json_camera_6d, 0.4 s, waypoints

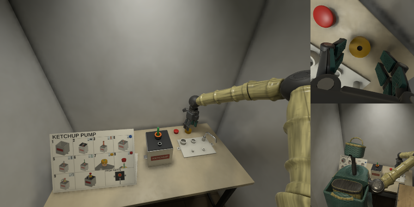R 283 183 930, 0 86 51, 85 -27 45, 76. Camera 695, 0 -86 -51
{"arm": {"position": [0.283, 0.183, 0.930], "rotation": [-0.522, -0.435, 0.734, 0.853, -0.271, 0.446], "gripper": 0.076}}

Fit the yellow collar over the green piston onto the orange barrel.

{"arm": {"position": [0.272, 0.215, 0.950], "rotation": [-0.529, -0.432, 0.730, 0.848, -0.274, 0.453], "gripper": 0.076}}
